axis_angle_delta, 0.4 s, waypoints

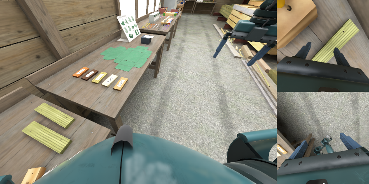R 421 -443 317, 1 1 -100, -64 -77 -1, 110. L 221 743 66, -4 22 -97, 99 14 -1, 76. Base. Camera 108 -10 503, 67 -8 -73, -12 -99 0

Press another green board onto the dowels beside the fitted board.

left position: 1.9 -0.5 0.8; rotation: -0.42 0.00 -0.91 18.1
base: 0.0 0.0 -0.1
